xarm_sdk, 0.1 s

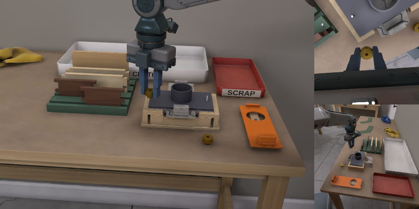R 574 205 114, 1 0 -100, -73 -68 -1, 25. Camera -186 423 496, 84 -26 -47, -29 -96 2
arm.set_servo_cartesian([573.7, 204.8, 114.1, -179.6, -0.5, -46.9])
arm.set_gripper_position(192)

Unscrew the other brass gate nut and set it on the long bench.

arm.set_servo_cartesian([537.3, 221.1, 103.0, -179.6, -0.1, -74.4])
arm.set_gripper_position(110)
